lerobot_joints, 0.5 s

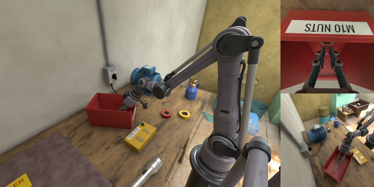R joints 6 15 139 23 62 137, 485 30 53, 50 30 -81, -51 86 0, 14. Camera 54 409 528, 51 -68 -53, -80 -60 0
{"j1.pos": 6.2, "j2.pos": 14.6, "j3.pos": 138.9, "j4.pos": 23.3, "j5.pos": 62.0, "j6.pos": 137.4, "grip.pos": 13}

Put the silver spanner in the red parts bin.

{"j1.pos": 6.2, "j2.pos": 19.6, "j3.pos": 145.2, "j4.pos": 23.3, "j5.pos": 62.1, "j6.pos": 137.4, "grip.pos": 0}
